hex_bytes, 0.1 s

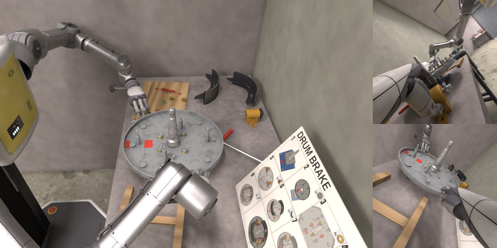R 23 725 471, 0 100 1, 12 -1 99, 39, tips 31 105 101, 29 155 105, 4 165 110, -19 156 105. L -190 755 910, 27 79 -56, -34 62 71, 40, tips 14 -21 134, 26 -77 135, 7 -77 135, -11 -44 70. Base. Camera 804, 0 65 76, 100 0 0

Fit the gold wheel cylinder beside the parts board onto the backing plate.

800800800800800800A598008008008008008008007FD80D8008008008308177E17FE834843CA08008008008008008008008008008007FF7E9800800800
